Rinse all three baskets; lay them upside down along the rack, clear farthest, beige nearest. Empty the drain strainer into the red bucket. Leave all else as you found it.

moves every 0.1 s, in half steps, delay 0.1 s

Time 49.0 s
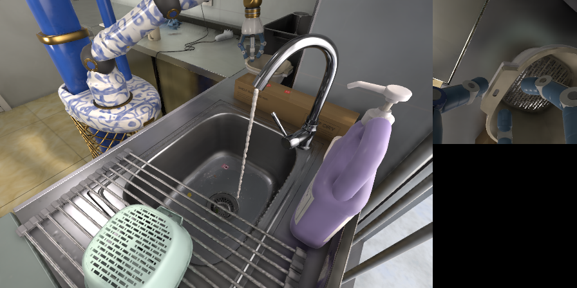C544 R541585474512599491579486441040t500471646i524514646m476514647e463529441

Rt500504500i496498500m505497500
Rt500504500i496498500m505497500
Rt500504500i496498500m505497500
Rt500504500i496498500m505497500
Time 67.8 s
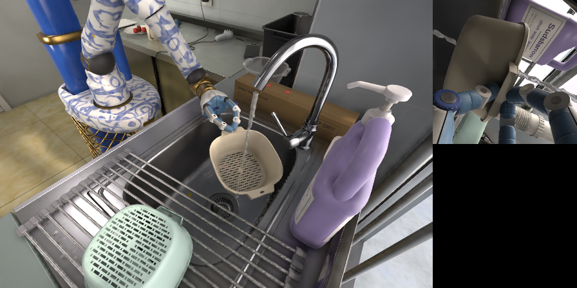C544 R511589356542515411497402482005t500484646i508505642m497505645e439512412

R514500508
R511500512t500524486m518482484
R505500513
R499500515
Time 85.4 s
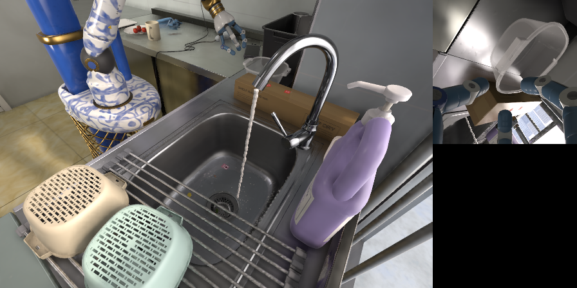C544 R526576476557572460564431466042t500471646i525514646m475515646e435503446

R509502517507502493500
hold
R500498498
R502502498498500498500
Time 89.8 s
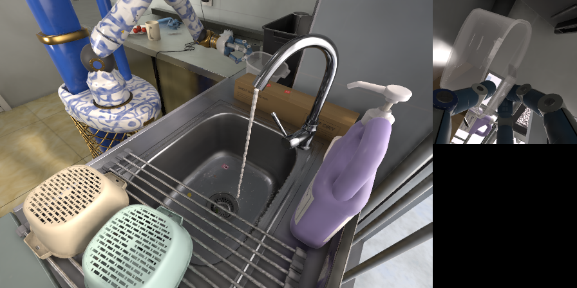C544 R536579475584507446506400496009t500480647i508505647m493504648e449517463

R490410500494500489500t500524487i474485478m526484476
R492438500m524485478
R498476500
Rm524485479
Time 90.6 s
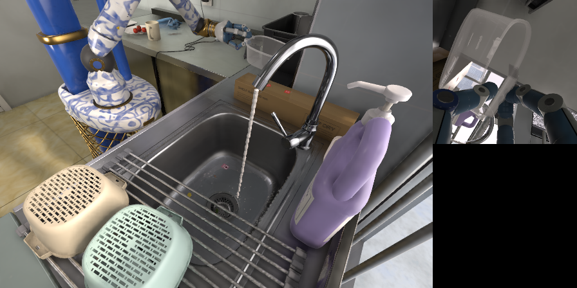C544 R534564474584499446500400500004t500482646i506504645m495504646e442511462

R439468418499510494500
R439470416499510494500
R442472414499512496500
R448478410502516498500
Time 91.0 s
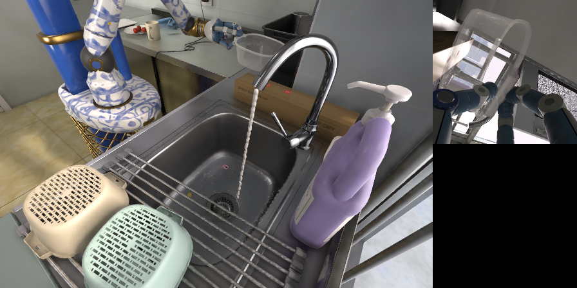C544 R521558458581496441496400502004t500482646i506504645m495504646e432503456

R455482407504520501500
R460488402505522503500
R466494399507522507500
R472500399510522508500
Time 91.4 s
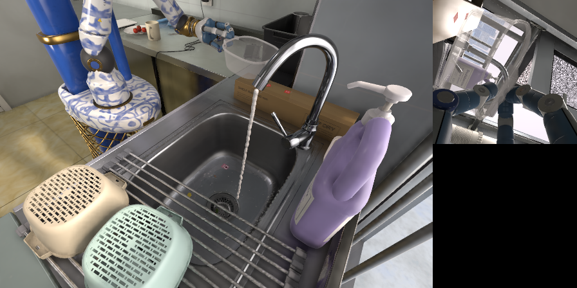C544 R512555438573498431497400500004t500482646i506504645m495504646e422497450

R476504401510524510500
R481510402513522512500
R486520407517520515500
R489526411522518518500
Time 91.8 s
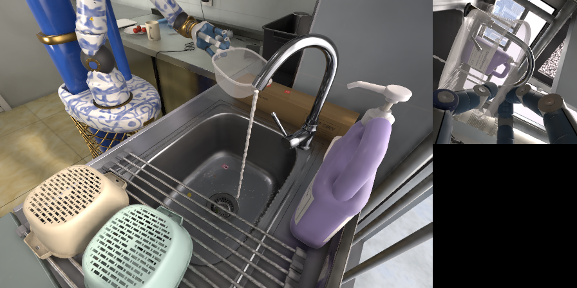C544 R507557417561510421504401491004t500482646i506504645m495504646e415495445

R493532414524516520500
R496538415524514520500
R502542418524512520500
R507542421526510519500
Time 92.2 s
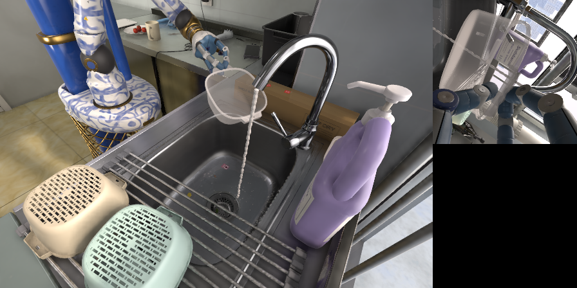C544 R505565398549531418516405473004t500482646i506504645m495504646e412494441

R509540423526508519500
R514540424524506518500
R518540425521504514500
R524542424521502512500
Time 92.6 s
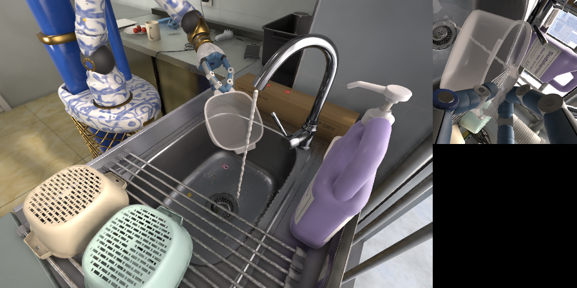C544 R507575382538551423526414456004t500482646i506504645m495504645e416495437

R526540426518500511500
R526540426518498511500
R527540428518498511500
R527540428518498511500
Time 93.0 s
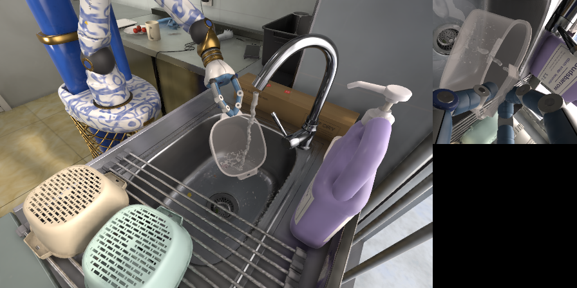C544 R512584367533564431533424444004t500482646i506504645m495504646e425499429

R529542427519498513500
R525538430518498511500
R516524458511498506500
R505506485504500501500
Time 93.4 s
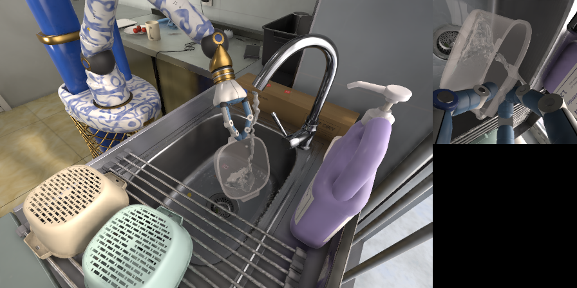C544 R518593352527575440539435435004t500482646i506504645m495504645e433506418

hold
hold
hold
hold
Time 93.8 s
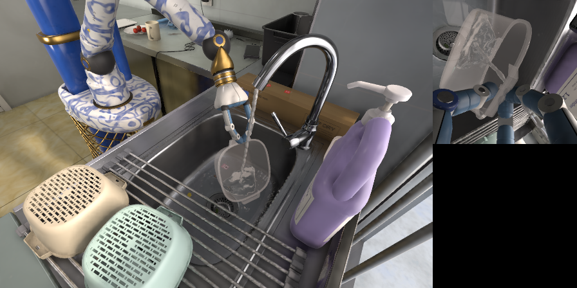C544 R518593352527576441539435434004t500482646i506504645m495504646e434507416

hold
R497500505
R495500507
R493498507
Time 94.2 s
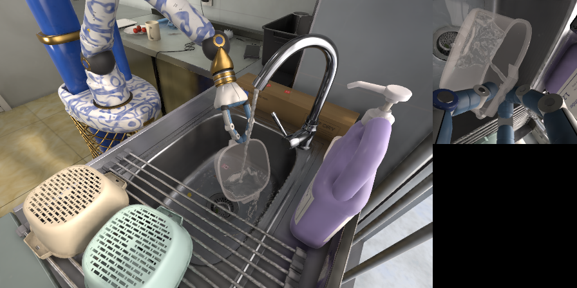C544 R518594352527576441539435434004t500482646i506504645m495504646e434507416

R491498504
R490498500
R489498496
R493498493
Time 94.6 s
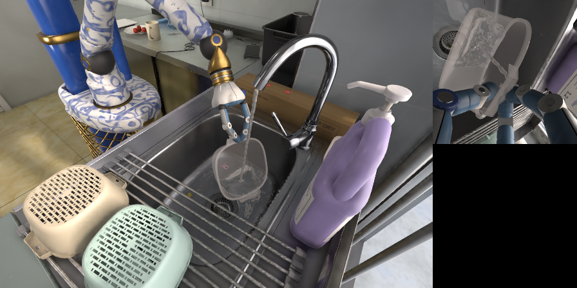C544 R516593353527576441539435435004t500482646i506504645m495504646e433506417

R496498491
R500498490
R502498491
R507498495
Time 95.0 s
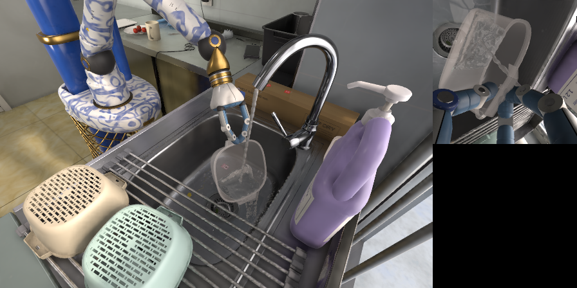C544 R515593351527576441539435434004t500482646i506504645m495504646e433506416

R509498496
R510498500
R509498504
R506498509
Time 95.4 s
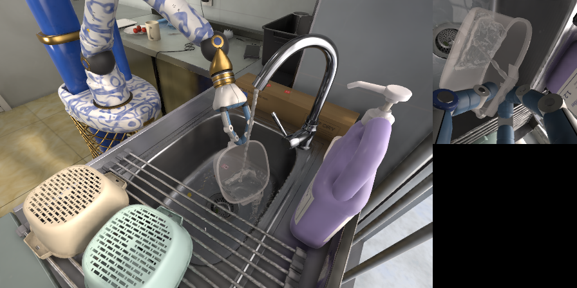C544 R517593350527576441539435434004t500482646i506504645m495504646e434507415

R504498509
R500498510
R496498509
R491498508
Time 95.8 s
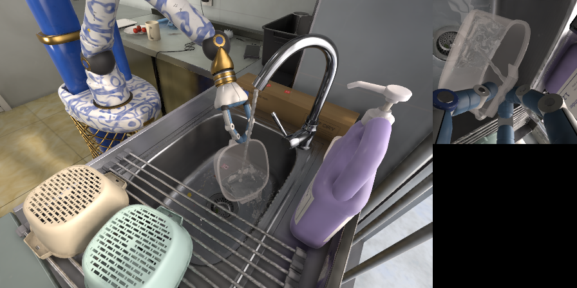C544 R518593352527576441539435434004t500482646i506504645m495504646e434507416

R489498504
R490498500
R491498496
R493498493
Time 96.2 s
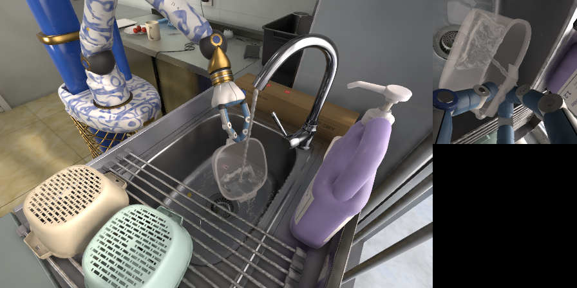C544 R516593353527576441539435435004t500482646i506504645m495504646e433506417

R494498491
R500498490
R504498489
R507500493
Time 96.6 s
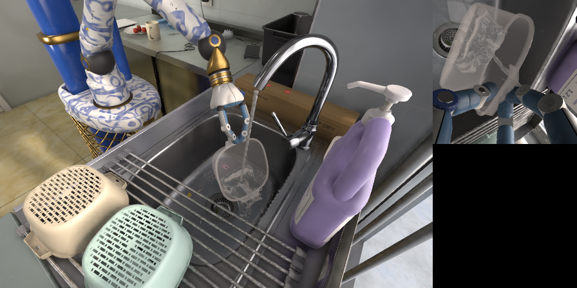C544 R515593351527576441539435434004t500482646i506504645m495504646e433506416

R509498496
R511496502
R509498506
R506498509
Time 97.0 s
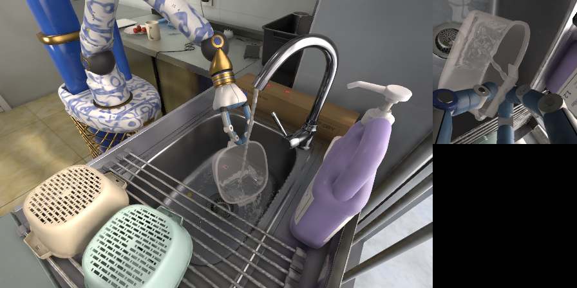C544 R517593350527576441539435434004t500482646i506504645m496504645e434507415

R504498509
R500498510
R496498509
R491498508
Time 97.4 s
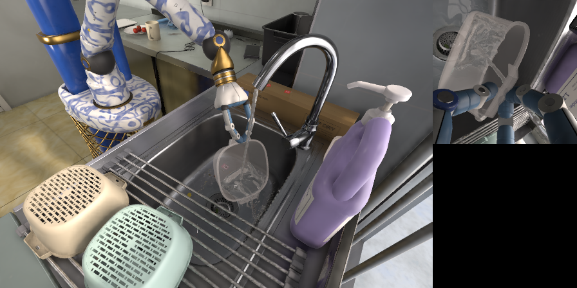C544 R518593352527576441539435434004t500482646i506504645m495504646e434507416

R489498504
R490498500
R489498494
R492500491
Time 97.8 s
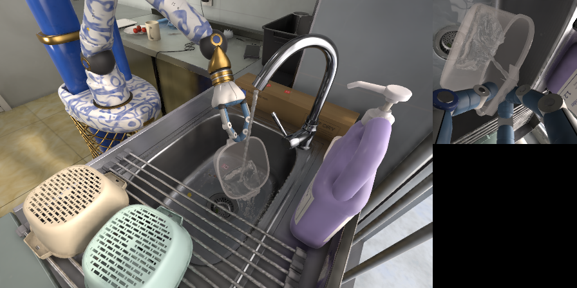C544 R516593353527576441539435435004t500482646i506504645m495504646e433506417

R496498491
R500498490
R502498491
R507498495
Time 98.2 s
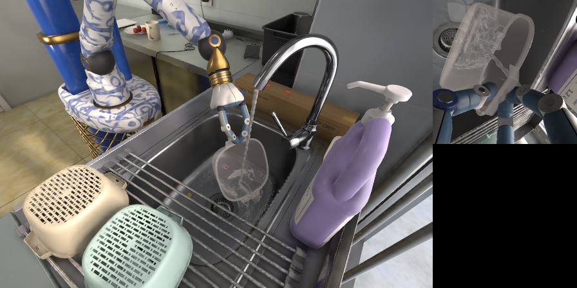C544 R515593351527576441539435434004t500482646i506504645m496504645e433506416

R510498498
R510498500
R509498504
R508498509
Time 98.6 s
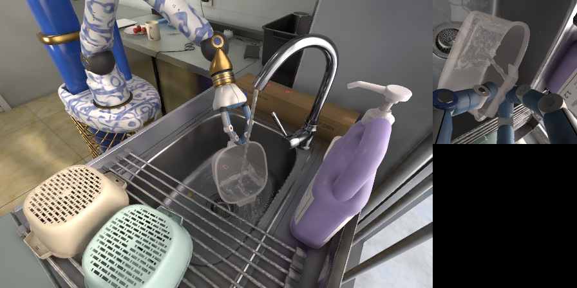C544 R517593350527576441539435434004t500482646i506504645m496504645e434507416

R502496512498498500500
R491490514493488507500
R477482519491476516500
R474478521490470520500
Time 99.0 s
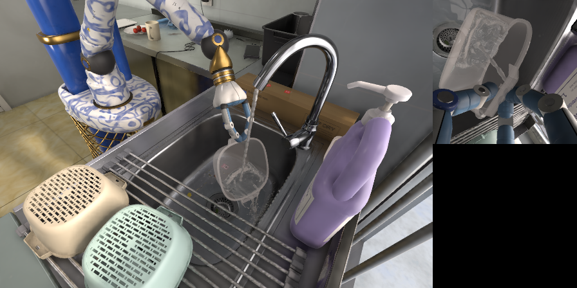C544 R517593353527576441542435437004t500482646i506504645m496504645e433506417

R471478520490470522500
R474480521490470522500
R473478520488470523500
R473478520488470521500
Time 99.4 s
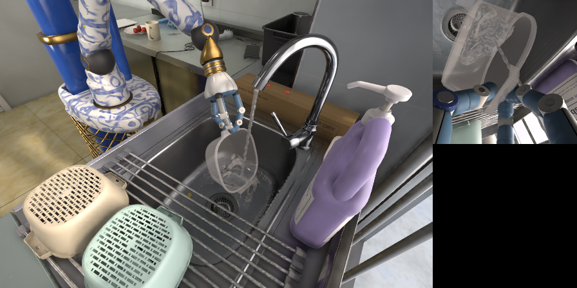C544 R511588358529576441567440456004t500482646i506504645m496504646e427502420

R473478520490470520500
R472480522490470522500
R472480522490470522500
R474478521488470521500
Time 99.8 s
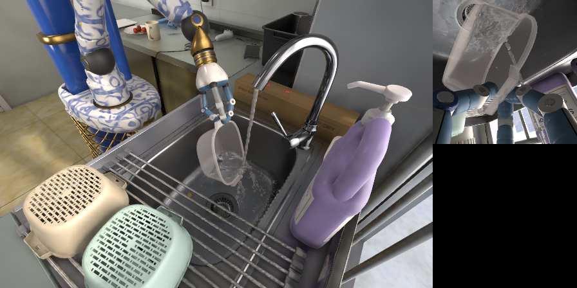C544 R505584362530576442583449477004t500482646i506504645m496504645e420498423

R473478520488470521500
R473480520490470522500
R475482519492472520500
R484488511494482513500
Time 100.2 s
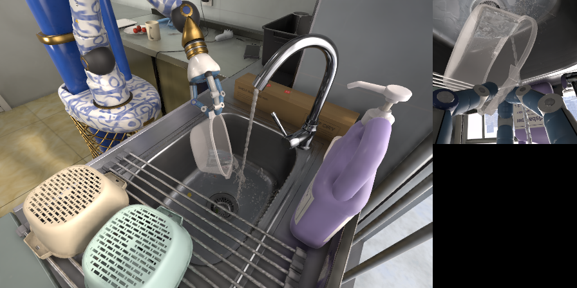C544 R500580366531576443592462500004t500482646i506504645m495503645e413495427

hold
R500500500
hold
hold
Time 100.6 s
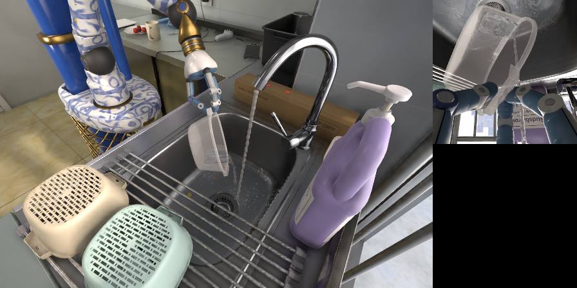C544 R498579367532576444594465506004t500482646i506504645m495503645e411494429

hold
hold
hold
hold
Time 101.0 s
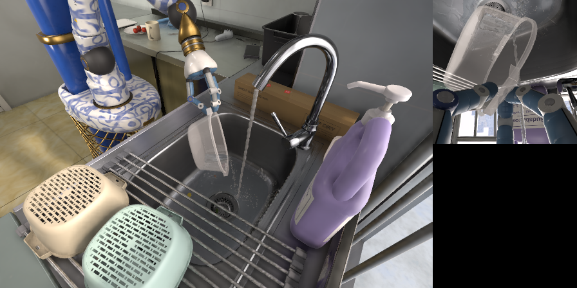C544 R498579367531576444594465505004t500482646i506504645m495503645e411494429

hold
hold
hold
hold
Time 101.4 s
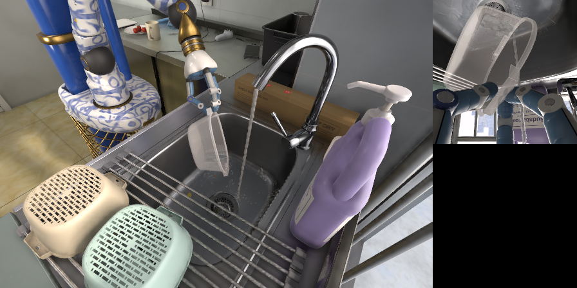C544 R498579367531576444594465505004t500482646i506504645m495503645e411494429

hold
hold
hold
hold
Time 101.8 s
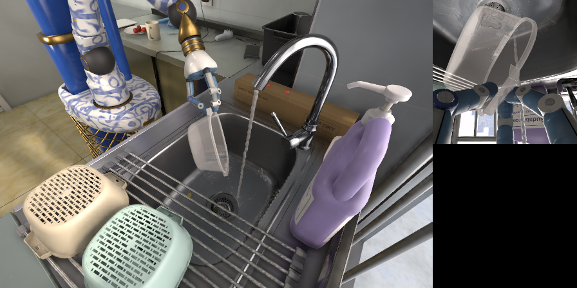C544 R498579367531576444594465505004t500482646i506504645m495503645e411494429

hold
hold
hold
hold
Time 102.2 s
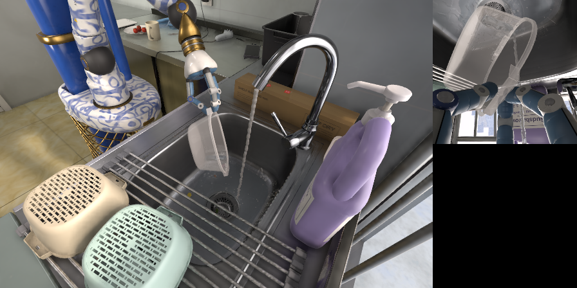C544 R498579367531576444594465505004t500482646i506504645m495503645e411494429

hold
hold
hold
hold
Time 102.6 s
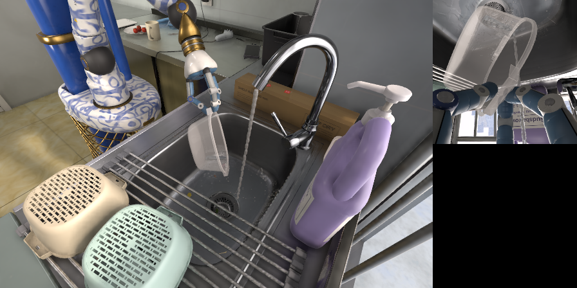C544 R498579367531576444594465505004t500482646i506504645m495503645e411494429

hold
hold
hold
hold
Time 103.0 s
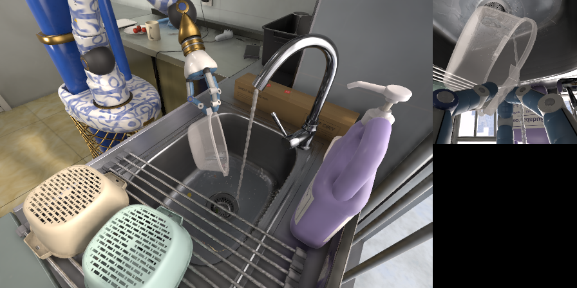C544 R498579367531576444594465505004t500482646i506504645m495503645e411494429

hold
hold
hold
hold
